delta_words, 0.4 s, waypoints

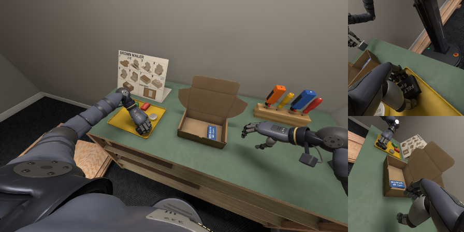R 337 452 254, -12 98 13, -64 -18 75, 49, tips 15 14 124, 21 79 125, 4 79 126, -12 79 121, -27 82 109. L -196 574 403, 3 100 -2, -73 4 68, 61, tips 15 -9 125, 21 -84 126, 4 -85 125, -13 -85 122, -27 -88 110. Base. Head 19 49. Camera 1476, 0 75 66, 100 0 0

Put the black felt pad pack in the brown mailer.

R right 0 close 1t500500500m500500500r500500500l500500500 L right 1 up 1 open 1t500500500i500500500m500500500r500500500l500500500 B500500500 E500500
